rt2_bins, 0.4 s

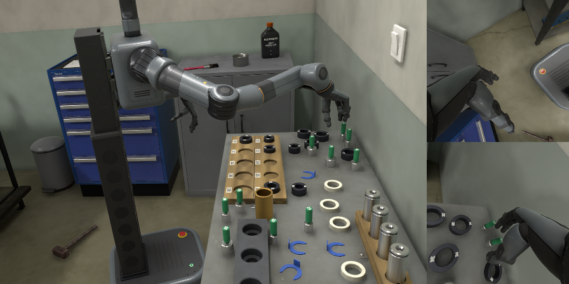R 721 -332 959, 5 -17 -98, 93 36 -1, 59, tips 16 9 123, 27 84 124, 6 85 125, -13 40 67. L 239 316 776, -62 9 -78, -78 -5 62, 96, tips 17 13 122, 29 -106 123, 6 -107 125, -18 -107 121. Base. Camera -12 -1564 1543, 19 89 -42, 97 -24 -8

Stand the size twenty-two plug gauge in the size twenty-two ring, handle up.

0 163 153 123 122 126 162 98 128 128 128 128 128 128 128 128 128 128 128 128 128 128 128 128 128 128 0 128 128 128 128 128 128 128 128 128 128 128 128 128 128 128
